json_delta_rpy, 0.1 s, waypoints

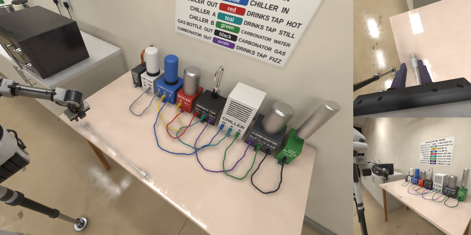R 554 223 80, 3 42 -91, 100 -5 1, 28. Base. Camera 336 -554 829, 55 35 -76, 57 -82 3

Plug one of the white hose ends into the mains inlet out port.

{"arm": {"position": {"x": 0.2, "y": 1.8, "z": -13.5}, "rotation": {"roll": 0.1, "pitch": -0.2, "yaw": -0.5}}, "base": {"forward": 0.0, "left": 0.1, "turn_left": 0.0}}
